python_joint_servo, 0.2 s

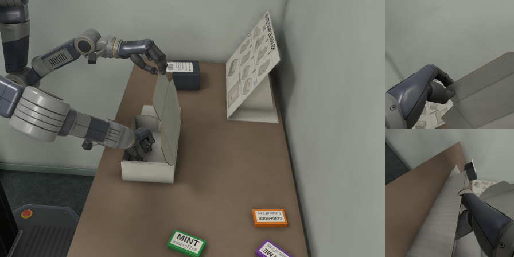R joints 19 79 -133 79 -7 -3 59, 500 3 17, 43 4 -90, 1 100 4, 43, tips 14 21 123, 21 79 124, 6 81 125, -10 40 59, -21 40 53. L joints -79 10 70 118 -7 -38 2, 541 111 274, 71 -13 -69, -70 -1 -72, 0, tips 16 -39 124, 24 -53 126, 8 -51 126, -10 -43 56, -22 -41 51. Torso joints 639. Base. Camera 667 -943 895, -2 78 -62, 100 5 4
right.servo_j([0.340, 1.372, -2.327, 1.373, -0.120, -0.058, 1.026])
right.gripper.move(0.043)
right.move_thumb(0.014, 0.021, 0.123)
right.move_index(0.021, 0.079, 0.124)
right.move_middle(0.006, 0.081, 0.125)
right.move_ring(-0.010, 0.040, 0.059)
right.move_little(-0.021, 0.040, 0.053)
left.servo_j([-1.375, 0.172, 1.226, 2.059, -0.120, -0.663, 0.034])
left.gripper.move(0.000)
left.move_thumb(0.016, -0.039, 0.124)
left.move_index(0.024, -0.053, 0.126)
left.move_middle(0.008, -0.051, 0.126)
left.move_ring(-0.010, -0.043, 0.056)
left.move_little(-0.022, -0.041, 0.051)
torso.move(0.639)
base.move(0.000, 0.000, 0.000)

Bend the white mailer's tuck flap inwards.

right.servo_j([0.316, 1.357, -2.352, 1.338, -0.114, -0.059, 1.029])
right.gripper.move(0.054)
right.move_thumb(0.015, 0.013, 0.124)
right.move_index(0.024, 0.081, 0.125)
right.move_middle(0.006, 0.082, 0.125)
right.move_ring(-0.010, 0.041, 0.061)
right.move_little(-0.021, 0.040, 0.055)
left.servo_j([-1.499, 0.068, 1.311, 1.953, -0.271, -0.363, 0.263])
left.move_thumb(0.017, -0.056, 0.116)
left.move_index(0.022, -0.043, 0.121)
left.move_middle(0.006, -0.041, 0.120)
left.move_little(-0.021, -0.041, 0.051)
torso.move(0.638)
